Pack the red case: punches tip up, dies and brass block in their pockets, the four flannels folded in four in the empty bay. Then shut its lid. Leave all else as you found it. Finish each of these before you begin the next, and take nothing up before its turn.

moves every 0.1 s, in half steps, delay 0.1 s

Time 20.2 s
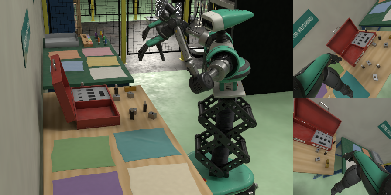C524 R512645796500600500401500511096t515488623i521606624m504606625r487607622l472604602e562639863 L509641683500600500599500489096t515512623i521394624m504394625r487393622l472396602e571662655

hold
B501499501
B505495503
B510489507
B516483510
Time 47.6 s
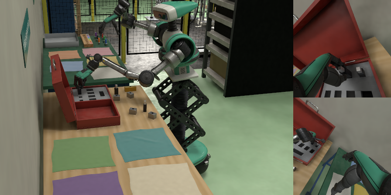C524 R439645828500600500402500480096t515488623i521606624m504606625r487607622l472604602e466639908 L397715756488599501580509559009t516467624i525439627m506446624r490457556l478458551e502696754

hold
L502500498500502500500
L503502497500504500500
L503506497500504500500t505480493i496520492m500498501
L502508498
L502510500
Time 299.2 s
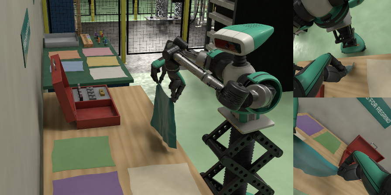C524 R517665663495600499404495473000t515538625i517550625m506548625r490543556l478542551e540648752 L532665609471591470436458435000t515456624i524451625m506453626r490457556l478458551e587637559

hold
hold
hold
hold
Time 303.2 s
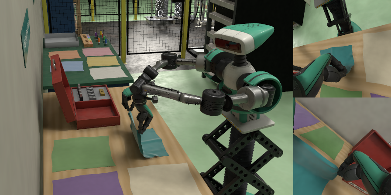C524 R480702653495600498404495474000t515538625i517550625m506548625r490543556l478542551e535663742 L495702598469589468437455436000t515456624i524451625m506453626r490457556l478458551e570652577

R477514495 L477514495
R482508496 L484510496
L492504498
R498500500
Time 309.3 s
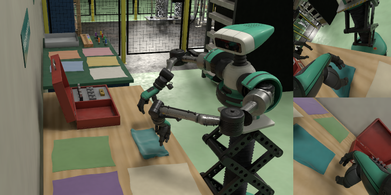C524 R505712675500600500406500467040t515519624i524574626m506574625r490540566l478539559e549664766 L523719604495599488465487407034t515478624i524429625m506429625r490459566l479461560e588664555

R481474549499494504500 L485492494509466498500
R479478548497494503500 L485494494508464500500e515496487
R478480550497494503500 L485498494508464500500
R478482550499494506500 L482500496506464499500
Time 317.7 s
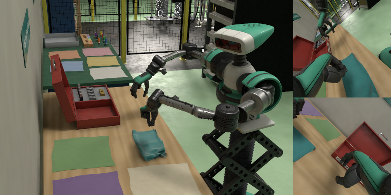C524 R493702700492600497410492457040t515519624i524574626m506574625r490540566l478539559e569658782 L509708628500600500527500404000t515453622i525450625m504451625r490459560l479460555e583661559

hold
Lt500502500
hold
L504502493t500505501i500498501m499496502r500500501
L507506477t499516502i501488502m499486502r500500502l500500502e511498488
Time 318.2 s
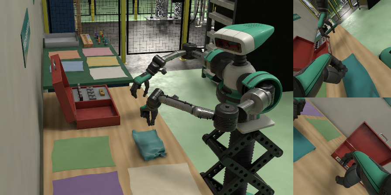C524 R493702699492600497410492457040t515519624i524574626m506574625r490540566l478539559e569658782 L509708628500600500527500404000t515453621i526449626m504451625r490459560l479460555e583661560

L510514455t499527502i501479502m500475503r500501505l500501504e521500478
L513518435t499527501i501475501m500478500r500501505l500501504
L517522426t500518500i500482499m502484499r500501503
L518522422t500508500i498492498
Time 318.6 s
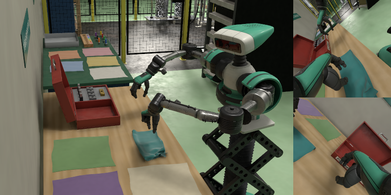C524 R493702700492600497410492457040t515519624i524574626m506574625r490540566l478539559e569659782 L511711618500600500527500404038t514480623i527426628m504427627r490460565l478461559e587662556

L517524426t500502500
R500500500 L515520436t500500501i498501499
L511514451m501501500e522500486
L508510465
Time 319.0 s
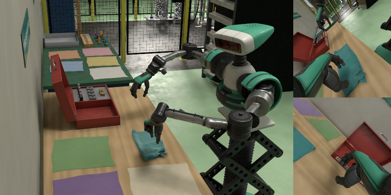C524 R493702699492600497410491457040t515519624i524574626m506574625r490540566l478539559e569659782 L514715604500600500527501404047t514484624i525423626m505422626r490460566l478461559e594664550

L505506477t501498501i499501500m501501499
hold
hold
hold
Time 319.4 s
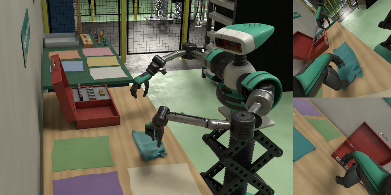C524 R493702699492600497410492457040t515519624i524574626m506574625r490540566l478539559e569658782 L515717600500600500527500404045t515483625i524424626m506423626r490460566l478461559e597664549

L498518508500498500500
L494536515502496500500
L494548517504496501500
L494546515504496501500
L498548510
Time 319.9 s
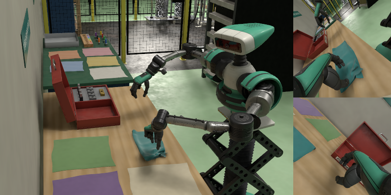C524 R493702699492600497410491457040t515519624i524574626m506574625r490540566l478539559e569658782 L514722603500600502528501404044t515482625i524424626m506423625r490460566l478461559e596667550

L499548506
L500540502e497510503
L500528500
L500514500
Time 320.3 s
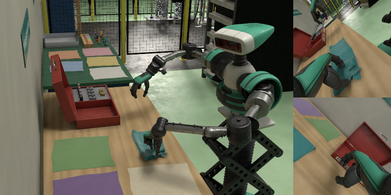C524 R493702699492600497410491457040t515519624i524574626m506574625r490540566l478539559e569658782 L514732604500600502529502404044t515482625i524424626m506423625r490460566l478461559e595671551

hold
hold
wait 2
L500500500
L500504500
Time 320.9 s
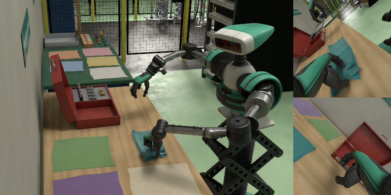C524 R493702699492600497410491457040t515519624i524574626m506574625r490540566l478539559e569659782 L514734604500600502529502404044t515482625i524424626m506423625r490460566l478461559e595671551

L500506500
L500506500
L502508500
hold
Lt499500499
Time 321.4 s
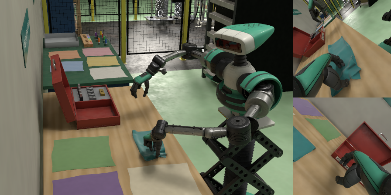C524 R493701700492600497410491457040t515519624i524574626m506574625r490540566l478539559e569659782 L514734604499600502529502404044t515482625i524424626m506423625r490460566l478461559e595671551

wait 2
L500506500
hold
Lt500498501i500504500m500503500
Lt500496501i500506500m500505500
Li500507500m500505500
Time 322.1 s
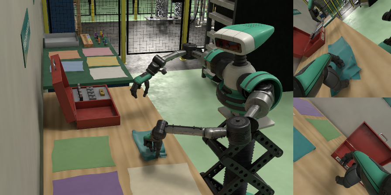C524 R493702699492600497410491457040t515519624i524574626m506574625r490540566l478539559e569659782 L514734604499600502529502404043t515483624i524426626m506425625r490460566l478461559e595672551

L500508500t500495500i500507500m500505500
Lt500495500i500507500m500505500
Lt500495500i500507500m500505500
L502506500t500494500i500507500m500505500
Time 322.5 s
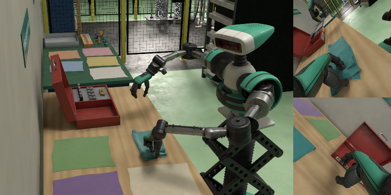C524 R493701699492600497410491457040t515519624i524574626m506574625r490540566l478539559e569659782 L514734604499600502529502404033t515480625i524435626m506431625r490460566l478461559e595671551

Lt500494500i500507500m500505500
Lt500493500i500507500m500505500
Lt500493499i500507499m500505500
Lt500493499i500508499m500505500
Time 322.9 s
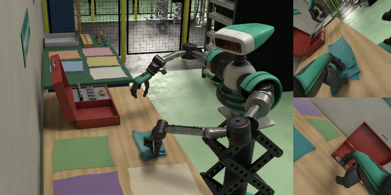C524 R493702699492600497410491457040t515519624i524574626m506574625r490540566l478539559e569659782 L514734604499600502529502404021t514476625i524442626m506437625r490460566l478461559e595671551

L500508500t501493500i500507499m500505500
Li500506499m500505500
Lt501495500i499506499m500505500
Lt500499500m500505500
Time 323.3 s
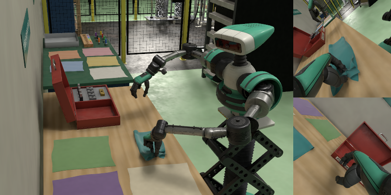C524 R493701700492600497410491457040t515519624i524574626m506574625r490540566l478539559e569659782 L514734604499600502529502404010t515471625i525449626m506443625r490460566l478461559e595672551

Lm500506500
Lm500506500
L502506500m500506499
Lt501489498i499503499m499504498
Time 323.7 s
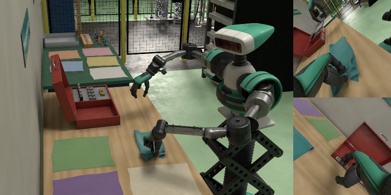C524 R493702700492600497410491457040t515519624i524574626m506574625r490540566l478539559e569659782 L514734604499600502529502404006t515471625i524451625m507449626r490460566l478461559e595672551

Lt502475492i497510496m499509494r500499498l501499498
L502508500t504464485i494515493m498513491r500500497
Lt505463483i493517492m498515491l501499497
Lr500500497
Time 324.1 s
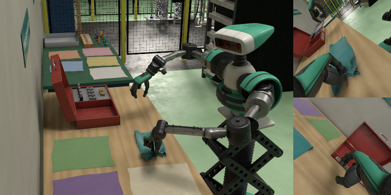C524 R493702699492600497410491457040t515519624i524574626m506574625r490540566l478539559e569659782 L514734604499600502529502404000t515467624i525454624m507451625r490460564l479460557e595672551

Lr500500497l500500498
Lt505463483m498516490r500500497l500500498
Lr500500497l500500498
Lm498517490l500499498
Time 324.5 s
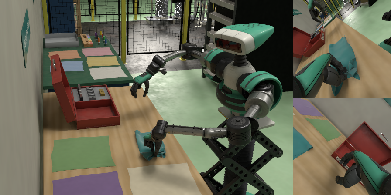C524 R493701699492600497410491457040t515519624i524574626m506574625r490540566l478539559e569659782 L514734604499600502529502404000t515466624i524453625m506451625r490460560l479460555e595672551

Lr500499497l500499498
L500508500l500499498
Ll500499498
Lr499499499
hold
Lr499499499
Lr500498499
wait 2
L500498502
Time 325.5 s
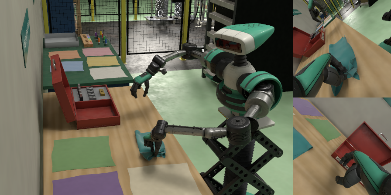C524 R493701700492600497410491457040t515519624i524574626m506574625r490540566l478539559e569659782 L514734604499600502529502404000t515467624i524453625m506452625r490457556l478458551e595672551

L502494502
L501486504498500500500
L503478507
L502470509498502500500
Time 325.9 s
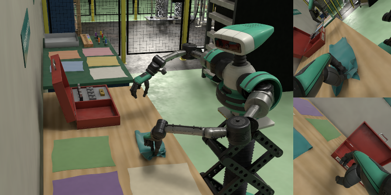C524 R493702699492600497410492457040t515519624i524574626m506574625r490540566l478539559e569659782 L514734604500600502529502404000t515466624i524453625m506452625r490457556l478458551e595671551

L500470508
L500476508498502498500
L499484506
L500490502
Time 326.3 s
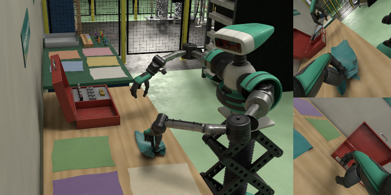C524 R493701699492600497410491457040t515519624i524574626m506574625r490540566l478539559e569659782 L514728606500600501529500404000t515466624i524453625m506452625r490457556l478458551e594669551

hold
hold
hold
L501492504
L500482510
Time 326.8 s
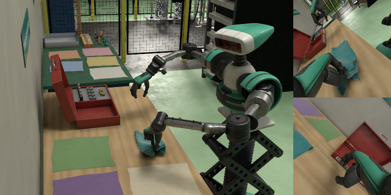C524 R493702699492600497410491457040t515519624i524574626m506574625r490540566l478539559e569659782 L514727606501600500528500404000t515466624i524453625m506452625r490457556l478458551e594669551

L496468518500502502500
L495460523
L496458528
L495460532498502500500e484478509
